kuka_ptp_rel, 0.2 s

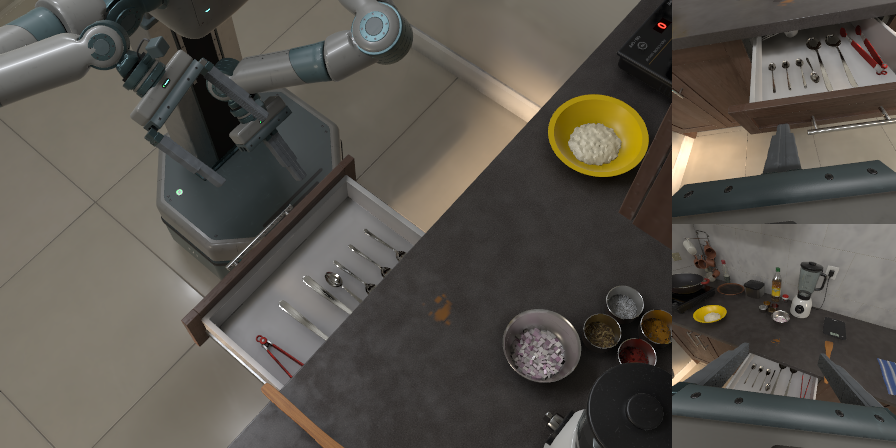R joints -3 107 35 143 -99 58 58, 504 -317 521, 80 20 -56, 25 -97 0, 128. L joints 79 -17 -119 119 -138 107 142, 408 -135 89, 67 0 -74, 0 -100 0, 0. Torso joints 687. Camera 1178 -721 1688, -35 30 -89, 74 67 -6

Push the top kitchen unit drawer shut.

R: PTP_REL {A1 0.05, A2 0.08, A3 0.07, A4 -0.07, A5 0.16, A6 0.01, A7 -0.04}
L: PTP_REL {A1 -1.34, A2 1.04, A3 -1.61, A4 -2.62, A5 -2.41, A6 -2.45, A7 -1.52}
L: GRIP(0.1)
SET_torso({t1 -0.8})
